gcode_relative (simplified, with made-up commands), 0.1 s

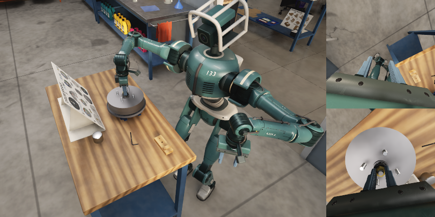R 347 -350 140, 0 0 -100, 58 82 0, 23. L 384 359 206, 0 0 -100, 50 -87 0, 46. Base. Camera 933 547 947, -53 -53 -67, -71 70 1

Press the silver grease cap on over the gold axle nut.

T1 G91 G1 X0.4 Y-0.2 Z-0.1 A0.0 B0.0 C-12.6 S0.0
